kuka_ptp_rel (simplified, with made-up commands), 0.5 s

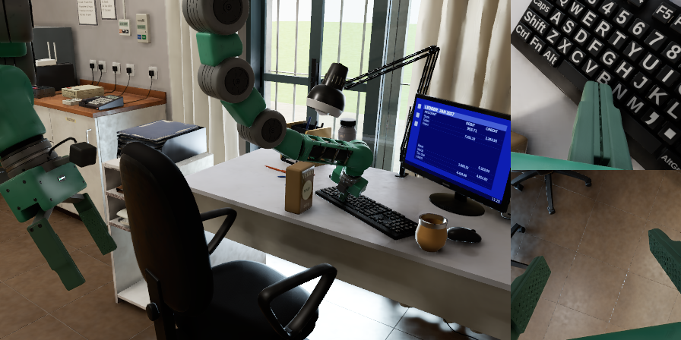R joints 23 -54 32 141 160 121 -98, 280 -257 1012, 43 22 -88, 63 -77 12, 104. L joints 75 9 17 49 -14 -73 -131, 24 795 712, -40 38 -83, 91 11 -40, 0. Torso joints 355. Camera 819 -517 1332, -64 70 -32, 73 68 1

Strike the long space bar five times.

R: PTP_REL {A1 0.08, A2 0.00, A3 0.04, A4 -0.01, A5 -0.02, A6 0.07, A7 -0.10}
L: PTP_REL {A1 0.09, A2 -0.39, A3 0.37, A4 0.37, A5 0.23, A6 -0.32, A7 -0.20}
L: GRIP(0.2)
